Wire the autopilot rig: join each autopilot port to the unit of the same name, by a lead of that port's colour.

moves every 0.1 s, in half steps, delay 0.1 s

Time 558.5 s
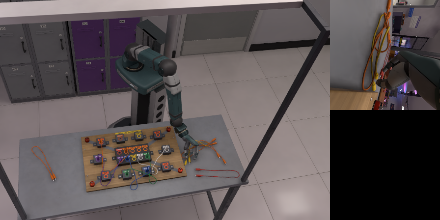C551 R580957531495563422599493487015t515525624i515569625m506543574e533841600

R496518495
R500512500t500498501i500497501m500500501
R500510500t501501500i500498500
R500510500t502506499i501493498m500500498
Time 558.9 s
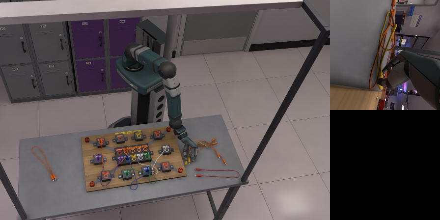C551 R580960531494563422599493487009t513529624i515564626m506544574e533845599

R500510500t503507499i501493498m500500497
Rm500500497
Rm500500497
Rt505504500m500500497
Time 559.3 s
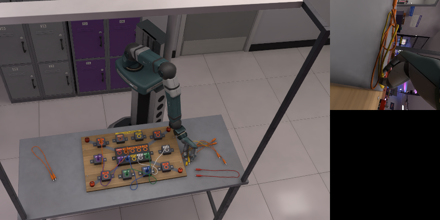C551 R579961530494562422599493487002t511533623i516557624m507544571e533845598

Rt505506499i500497499m500500497
Rt505507499i501496499m500500497
Rt505508498i501495498m500500497
Rt505509498i501494498m500500497
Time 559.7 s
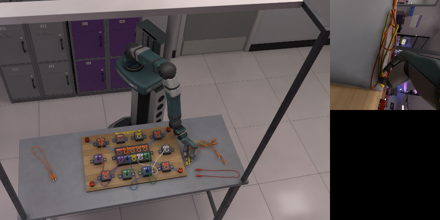C551 R579961530494562422599493487001t511534623i516557624m507544567e533845598

Rt505510498i501493498
Rm500501498
R504494500500498500500t505511497i501492497m500501498
R506472501495496501500i501491497m500501498
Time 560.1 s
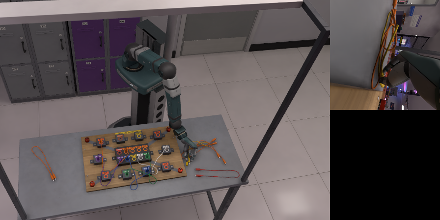C551 R579961530494562422599493487000t511535624i517556624m507544565e533845598

R509452505486492504500t505511497
R513442510476488505500t503507498i500494499
R519440511469486505500t502504499i500497499
R522442510466484506500m500500501
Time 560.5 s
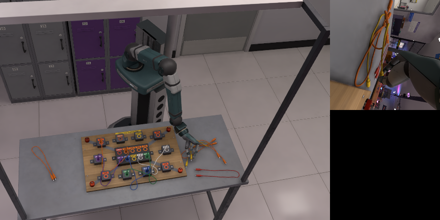C551 R582951531498552415600495494001t514535624i516557625m507545563e533840601

R522438510464486507500
R523432511465486505500m500499502
R530422513466488503500
R536416514467488501500
